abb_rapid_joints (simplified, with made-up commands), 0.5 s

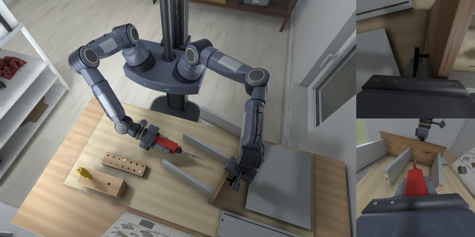R joints -7 70 15 83 75 39 22, 519 194 106, 5 95 -29, 97 2 24, 42. L joints 53 61 62 56 -71 82 -20, 558 510 85, 4 1 -100, -26 -97 -2, 11. Torso joints 560. Base. Camera 854 364 988, -48 -17 -86, -31 95 -2
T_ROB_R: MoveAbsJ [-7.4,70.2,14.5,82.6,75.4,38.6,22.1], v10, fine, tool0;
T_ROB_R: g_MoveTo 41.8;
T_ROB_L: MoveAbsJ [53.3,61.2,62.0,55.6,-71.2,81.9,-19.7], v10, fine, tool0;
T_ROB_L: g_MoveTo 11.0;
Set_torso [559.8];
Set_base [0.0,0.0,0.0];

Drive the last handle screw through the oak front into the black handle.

T_ROB_R: MoveAbsJ [-2.6,83.4,28.2,82.7,102.7,32.0,0.2], v150, fine, tool0;
T_ROB_R: g_MoveTo 32.0;
T_ROB_L: MoveAbsJ [53.4,61.1,62.0,55.8,-71.3,81.9,-19.5], v10, fine, tool0;
T_ROB_L: g_MoveTo 0.0;
Set_base [0.0,-0.1,0.0];
